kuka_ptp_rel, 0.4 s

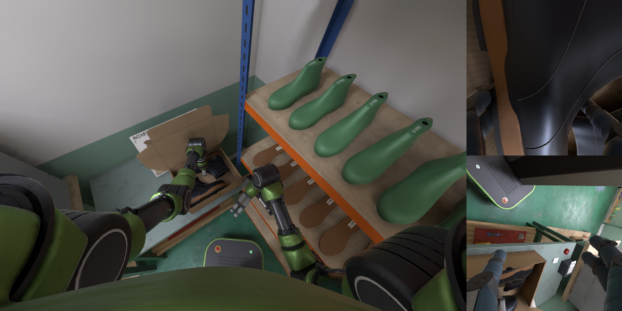R joints -25 -11 121 5 -99 -120, 308 -7 1062, -44 48 -76, -72 32 62, 110, tips 0 -64 151, 12 69 147, -12 59 147. L joints 1 22 53 6 -96 21, 580 233 876, 27 14 -95, -89 -35 -31, 89, tips 0 54 145, 12 -57 146, -12 -49 147. Torso joints 826. Base. Camera 102 6 1816, 52 4 -85, 7 -100 0

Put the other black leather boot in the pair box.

R: GRIP(110.9)
L: PTP_REL {A1 0.02, A2 2.40, A3 -7.36, A4 -0.03, A5 4.93, A6 -0.57}
L: GRIP(75.0)
